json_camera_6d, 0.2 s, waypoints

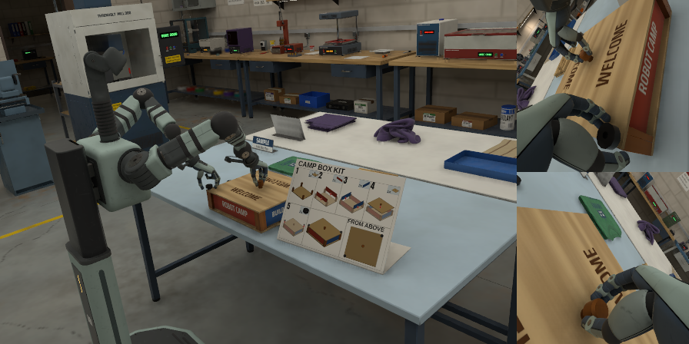R 4 41 1919, 10 92 37, 59 -35 73, 20, tips 13 22 104, 20 52 105, 7 56 105, -8 36 47. L -208 60 1960, 9 94 34, -99 11 -4, 42, tips 13 -12 104, 20 -67 106, 5 -66 105, -8 -34 55. Base. Camera 1613, -10 -93 -34
{"right": {"position": [0.004, 0.041, 1.919], "rotation": [-0.801, -0.143, 0.581, 0.590, -0.354, 0.726], "gripper": 0.020, "thumb": [0.013, 0.022, 0.104], "index": [0.020, 0.052, 0.105], "middle": [0.007, 0.056, 0.105], "ring": [-0.008, 0.036, 0.047]}, "left": {"position": [-0.208, 0.060, 1.960], "rotation": [0.078, 0.335, -0.939, -0.993, 0.109, -0.044], "gripper": 0.042, "thumb": [0.013, -0.012, 0.104], "index": [0.020, -0.067, 0.106], "middle": [0.005, -0.066, 0.105], "ring": [-0.008, -0.034, 0.055]}, "base": [0.000, 0.000, 0.000]}

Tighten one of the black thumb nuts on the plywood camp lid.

{"right": {"position": [0.005, 0.042, 1.919], "rotation": [-0.801, -0.144, 0.581, 0.590, -0.355, 0.725], "gripper": 0.005, "thumb": [0.017, 0.046, 0.096], "index": [0.018, 0.040, 0.100], "middle": [0.006, 0.044, 0.101], "ring": [-0.008, 0.036, 0.047]}, "left": {"position": [-0.206, 0.060, 1.960], "rotation": [0.445, 0.270, -0.854, -0.891, 0.235, -0.389], "gripper": 0.041, "thumb": [0.013, -0.012, 0.105], "index": [0.020, -0.067, 0.106], "middle": [0.006, -0.067, 0.105], "ring": [-0.008, -0.034, 0.055]}, "base": [0.000, 0.000, 0.000]}
